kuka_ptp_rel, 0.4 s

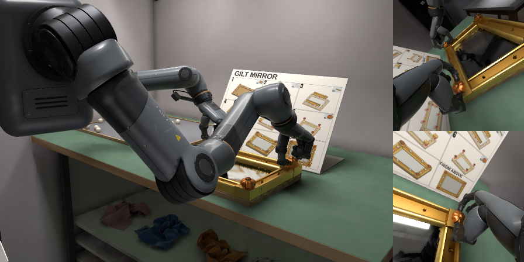R joints 26 22 -24 93 13 -75 33, 654 -170 47, 1 2 -100, 100 -1 1, 14, tips 18 26 107, 26 70 108, 6 44 66, -13 40 58. L joints 39 44 -40 96 77 -65 -32, 590 102 49, 1 -1 -100, -29 96 -1, 15, tips 16 -25 107, 26 -69 108, 6 -44 66, -13 -40 59. Torso joints 632. Base. Camera -113 -860 393, 53 81 -25, 84 -55 1

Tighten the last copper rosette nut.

R: PTP_REL {A1 7.13, A2 -9.03, A3 -4.01, A4 -12.15, A5 -20.10, A6 -20.25, A7 40.97}
R: GRIP(0.0)
R: SET_middle({middle_x 0.0, middle_y 0.5, middle_z -1.0})
R: SET_ring({ring_x -0.1, ring_y 1.2, ring_z -1.0})
L: PTP_REL {A1 15.09, A2 -10.42, A3 -3.98, A4 -25.44, A5 17.03, A6 -24.83, A7 -46.88}
L: GRIP(0.6)
L: SET_middle({middle_x 0.0, middle_y -1.1, middle_z -2.4})
L: SET_ring({ring_x -0.1, ring_y -0.9, ring_z -0.8})
SET_torso({t1 -1.2})
SET_base({forward 0.1, left 0.0, turn_left -0.05})
